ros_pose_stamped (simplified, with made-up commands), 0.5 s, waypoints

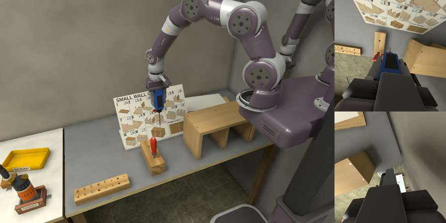R 379 -275 1123, -1 0 -100, -20 -98 0, 0. L 416 423 1131, 0 -2 -100, 2 -100 2, 46. Base. Camera -389 681 1659, 77 -29 -57, -36 -93 -2
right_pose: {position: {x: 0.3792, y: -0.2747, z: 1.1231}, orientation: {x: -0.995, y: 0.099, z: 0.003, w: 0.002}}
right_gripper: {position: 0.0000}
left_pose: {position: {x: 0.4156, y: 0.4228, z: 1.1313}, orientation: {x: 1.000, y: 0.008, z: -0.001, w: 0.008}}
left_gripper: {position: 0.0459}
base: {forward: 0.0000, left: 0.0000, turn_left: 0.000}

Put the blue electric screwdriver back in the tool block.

right_pose: {position: {x: 0.3790, y: -0.2740, z: 1.1232}, orientation: {x: -0.995, y: 0.099, z: 0.003, w: 0.001}}
left_pose: {position: {x: 0.4113, y: 0.4925, z: 1.0739}, orientation: {x: 1.000, y: 0.008, z: -0.005, w: 0.006}}
left_gripper: {position: 0.0362}
base: {forward: -0.0001, left: 0.0000, turn_left: 0.000}
